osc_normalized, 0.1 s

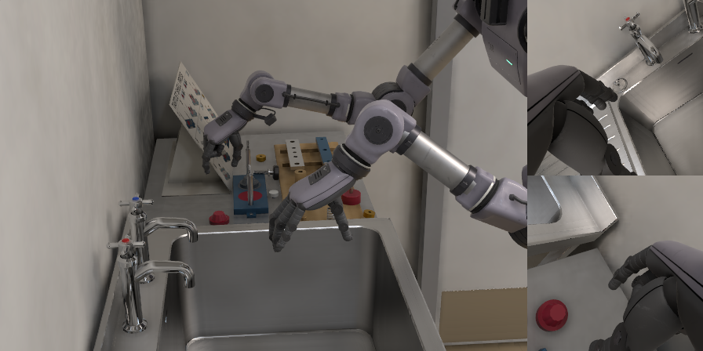R 685 -251 147, 11 -15 -98, 91 42 4, 41, tips 15 8 124, 24 84 126, 5 43 74, -11 40 66, -27 38 59. L 520 425 293, 0 0 -100, -100 0 0, 96, tips 15 12 123, 26 -105 124, 5 -106 125, -16 -106 122, -40 -102 103. Base. Camera 634 1608 923, -3 -92 -40, -100 4 -3

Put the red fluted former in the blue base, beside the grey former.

[0.018, 0.049, -0.105, 0.004, 0.005, -0.015, 0.14, 0.000, 0.000, 0.000, 0.000, 0.000, 0.000, 0.000, 0.000, 0.000, 0.000, 0.000, 0.000, 0.000, 0.000, 0.000, 0.000, 0.000, 0.000, 0.000, 0.000, 0.000, -1.00, 0.000, 0.000, 0.000, 0.000, 0.000, 0.000, 0.000, 0.000, 0.000, 0.000, 0.000, 0.000, 0.000, 0.000, 0.000, 0.000, 0.000, 0.000]
